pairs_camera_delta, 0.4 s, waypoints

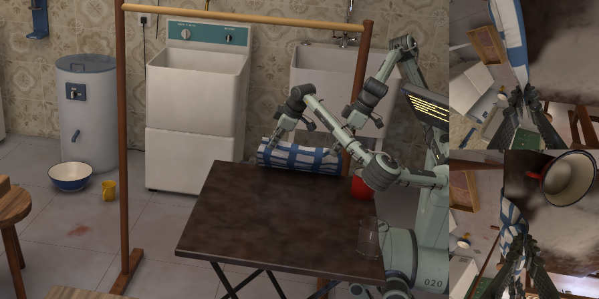R 364 3 1847, -43 79 43, -16 40 -90, 4. L 159 -21 1870, -32 62 71, -18 70 -69, 4. Camera 1664, 6 -91 -42

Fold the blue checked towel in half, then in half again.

R: position x=-9 y=+26 z=-47 rotation rx=-2.9 ry=+0.2 rz=-0.3 grip=+1 | L: position x=-10 y=+25 z=-48 rotation rx=-0.6 ry=-0.1 rz=-0.1 grip=+2
